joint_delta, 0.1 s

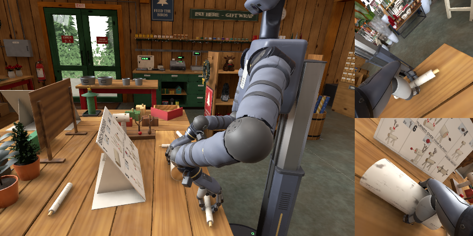R joints 4 4 -51 103 -17 -72 37, 389 50 24, 0 -1 -100, 96 28 0, 70, tips 16 1 125, 21 90 127, 4 83 126, -12 85 122, -29 94 107. L joints 35 67 -82 110 85 -80 -129, 223 322 16, 0 0 -100, 98 18 0, 18, tips 15 -30 124, 23 -62 126, 7 -63 125, -10 -40 59, -21 -40 54. Torso joints 862. Base. Camera 227 934 562, 18 -93 -33, -98 -20 2

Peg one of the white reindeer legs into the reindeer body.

R508503497526512475498485t492538497i500486501m501484496r500497500l502491502 L499500500501499501501485t501491498i499505499m500504499r500500499l500500499 B500500500
